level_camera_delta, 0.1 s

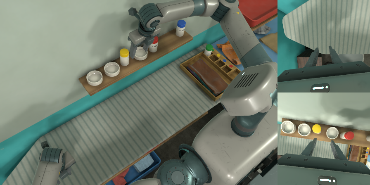R 16 927 863, -15 97 21, 81 -1 59, 63. L -300 1180 380, -7 99 8, 72 0 69, 45. Base. Camera 1312, 1 82 57, 100 -2 0

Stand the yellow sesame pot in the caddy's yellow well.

R462503501500499501500 L500500500 B500500500
